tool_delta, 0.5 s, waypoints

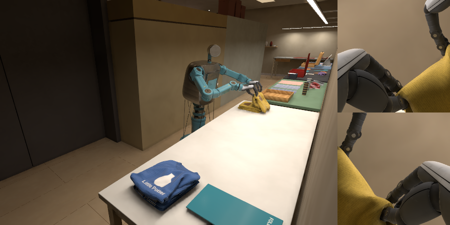R 780 458 1707, 63 75 -20, 72 -66 -22, 1, tips 15 35 125, 21 52 126, 1 50 126. L 857 449 1812, 32 75 -58, -36 66 66, 2, tips 15 -33 125, 22 -50 126, 2 -50 127. Base. Camera 1413, 0 34 94, 100 1 0

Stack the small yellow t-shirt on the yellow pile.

R523424499491500500499t505536483i498478489m504488493 L524582500509500500498t504465483i496524488m503513492
